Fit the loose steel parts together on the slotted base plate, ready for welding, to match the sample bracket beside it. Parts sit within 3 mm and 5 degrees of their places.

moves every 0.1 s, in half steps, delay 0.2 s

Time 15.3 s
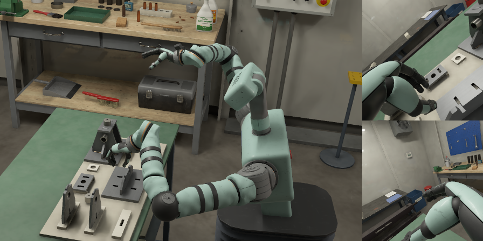C529 R479702736412541475468489594080t513490603i518589604m503590605e563711783 L459765649493599512598508484025t512480604i518443605m503442605e505748572

L475478436465500508500e503484494
L477482435465500508500
L477484435467500507500
L476488433467500507500
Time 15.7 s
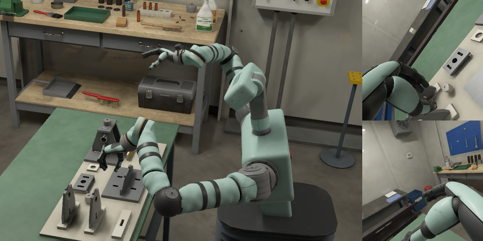C529 R479702736412541475468489594080t513490603i518589604m503590605e563711783 L453761634489598486598509482025t512480604i518443605m503442605e506742569

L477494435467500507500
L478500437469500506500
L478506441473500506500
L486512459484500504500
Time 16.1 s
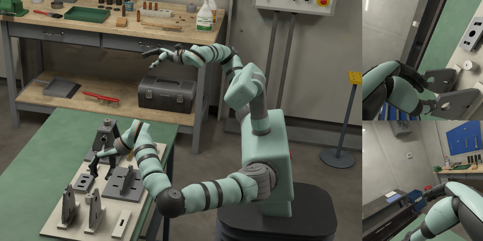C529 R479702736412541475468489594080t513490603i518589604m503590605e563711783 L447759619484591463597509479025t512480604i518443605m503442605e508740565

L494514478
hold
hold
L503496501
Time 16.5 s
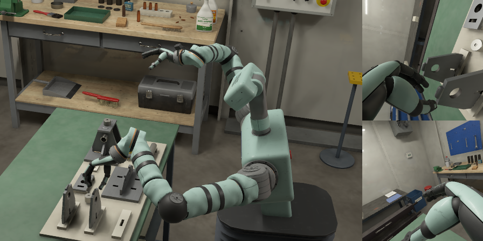C529 R478702736412541475468489594080t513490603i518589604m503590605e563711783 L444762611482587454597509478025t512480604i518443605m503442605e510742562

hold
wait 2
L502506499t500494500i500504500m500504500
L502514499
L503526501m500504500
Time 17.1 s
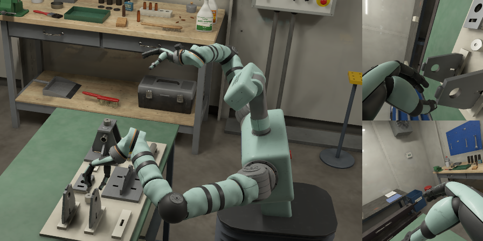C529 R479702736412541475468489594080t513490603i518589604m503590605e563711783 L444762611482587454597509478024t512479604i518443605m503442605e510742562

L503534501499500498500t500495500i500504500m500504500
L503528501t500496500m500504500
L503518501t500496500i500504500m500504500
L502508499t500495500i500504500m500505500
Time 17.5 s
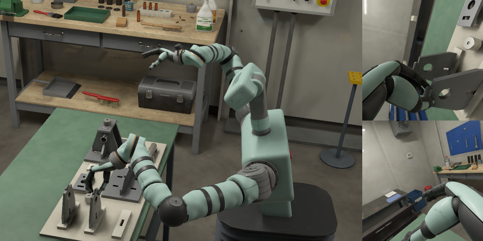C529 R479702736412541475468489594080t513490603i518589604m503590605e563711783 L444768611482587453597508478012t512473605i518448605m503448605e510745562

Lt500495500i500504500m500505500
Lt500499500i500504500m500501500
Lt501496498i500502499m500501499
Lt501489496i499505498m500503498
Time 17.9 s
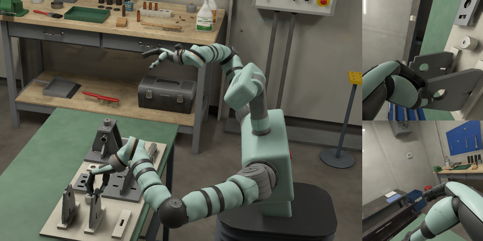C529 R479702736412541475468489594080t513490603i518589604m503590605e563711783 L444771611482587453597508478005t512469605i518451605m503452606e510746562

Lt502483493i499508496m500505497
Li499509497
Li499509496
Lm501506498
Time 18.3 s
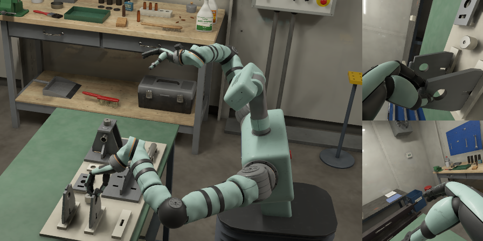C529 R478702736412541475468489594080t513490603i518589604m503590605e563711783 L444771611483587453597508478003t513468604i518452605m503452605e510746562

L503494501
L503484501
L504470500
L508450509501508502500
L513434523501518502500
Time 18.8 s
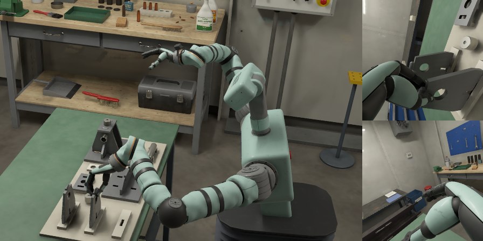C529 R478702736412541475468489594080t513490603i518589604m503590605e563711783 L444770611483587453597508478003t513468604i517452605m504452605e510746562

L518440531500526500500
L521454537500532500500t499485494
L523466540500536500500
L521472541500536500500
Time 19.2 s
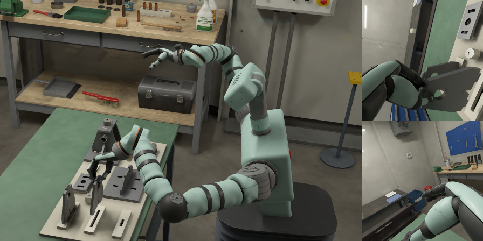C529 R479702736412541475468489594080t513490603i518589604m503590605e563711783 L446759616476587457593508463003t514468604i517452605m504452605e510741562

L522476543501536502500
L523478545501536502500
L524480546500536500500
L524482546500536500500
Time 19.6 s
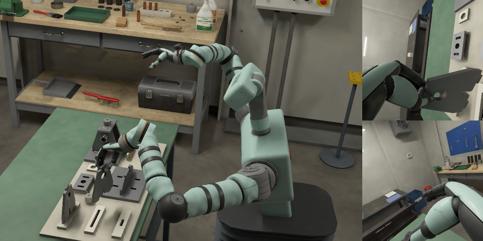C529 R478702736412541475468489594080t513490603i518589604m503590605e563711783 L450754626464587465579508439003t513468604i517452605m504452605e510741562

L523484545502536499500
L523488545502536499500
L523488545500536500500
L525488544500536500500
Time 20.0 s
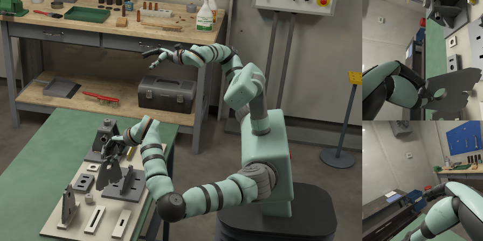C529 R478702736412541475468489594080t513490603i518589604m503590605e563711783 L454751636456587476559508420003t513468604i517452605m504452605e509742564

L523490545503536501500
L523492545502538499500t498486494
L523492545500538500500
L523494545501536502500
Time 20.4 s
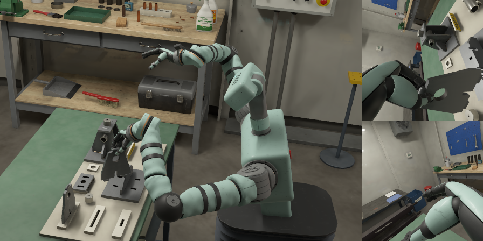C529 R478702736412541475468489594080t513490603i518589604m503590605e563711783 L458750647451587489535508407003t513468604i517452605m504452605e507745567

L523496545500536500500
L523498545502536499500
L523500545502536499500
L520502544500534500500
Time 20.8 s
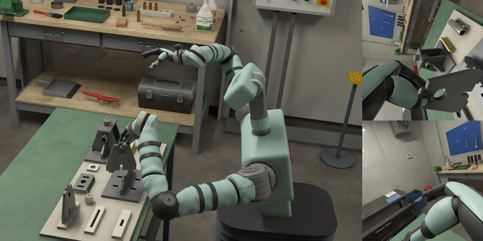C529 R478702736412541475468489594080t513490603i518589604m503590605e563711783 L463750658450587503507508401003t512468604i517452605m504452605e505748572

L520506544500530500500
L521510541500524500500e491528537
L516512528501514502500e496528525
L511510515501506502500e500516512
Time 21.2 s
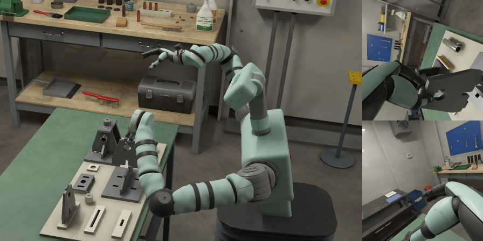C529 R478702736412541475468489594080t513490603i518589604m503590605e563711783 L466753668453587515483508402003t512468604i517452605m504452605e502751579

Le500508504
L505496497
hold
hold
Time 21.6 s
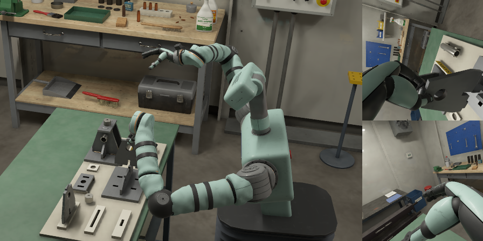C529 R478702736412541475468489594080t513490603i518589604m503590605e563711783 L468756671453587517479508403003t512468604i517452605m504452605e502755583

hold
L503496496499504498500
L500502496496506497500t499486495i501509497m500506497
L500504496496506497500
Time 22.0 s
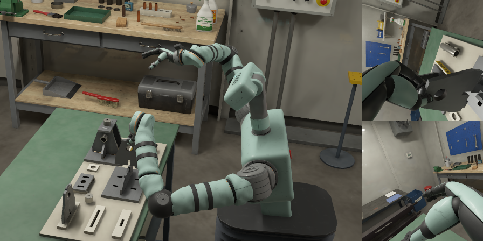C529 R478702736412541475468489594080t513490603i518589604m503590605e563711783 L468756671454587517478508403003t512468604i517452605m504452605e502755582

L501504497
L503504496
L503502498i499507497m500506496
L503502498
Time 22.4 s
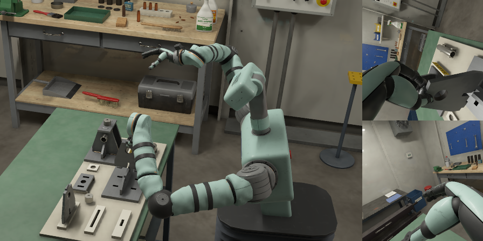C529 R478702736412541475468489594080t513490603i518589604m503590605e563711783 L467758671456588517475506403003t512468604i519453605m503452605e502755583

L503504498
L503504498
L503504498
L503504498
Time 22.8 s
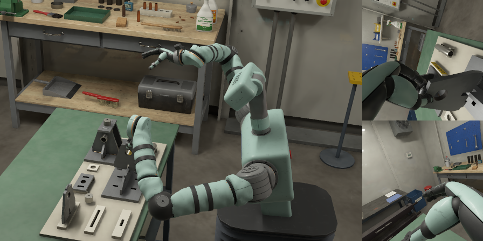C529 R478702736412541475468489594080t513490603i518589604m503590605e563711783 L467760671456588517475506403003t512468604i518453605m503452605e502757583

L505504497
L505502497
L503502498
L503504498
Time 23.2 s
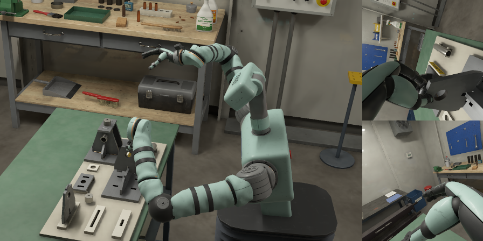C529 R478702736412541475468489594080t513490603i518589604m503590605e563711783 L467763671456588517475506403003t512468604i518452605m503452605e502759582

L503504498
L503504498
L503504498
L503502498
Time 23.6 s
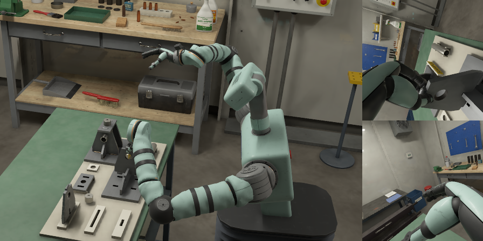C529 R478702736412541475468489594080t513490603i518589604m503590605e563711783 L467765671456588517475506403003t512468604i518453605m503452605e503760582

L504502500
hold
L503496498
hold
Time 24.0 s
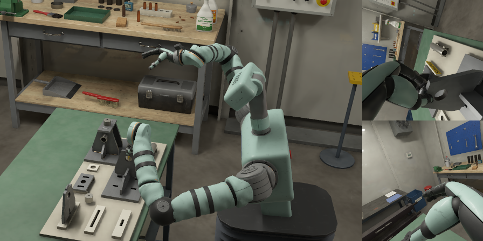C529 R478702736412541475468489594080t513490603i518589604m503590605e563711783 L467767671456588517475506403003t512468604i518453605m503452605e503762582

hold
Lt500485494
L503494498500496500500
L504494500500492500500
L504494500501492502500
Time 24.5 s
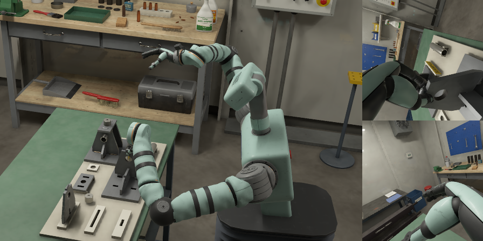C529 R478702736412541475468489594080t513490603i518589604m503590605e563711783 L467767671456588517476506403003t512468604i518452605m503452605e503762582

L503496498499492503500
L503500498
L503502498
L503504498
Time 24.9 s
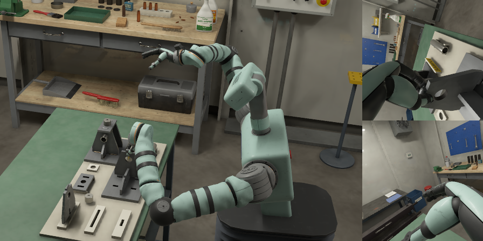C529 R478702736412541475468489594080t513490603i518589604m503590605e563711783 L467768671454588514481506402003t512468604i518452605m503452605e503762581

L503502498
L504502500
L504500500
L503498498
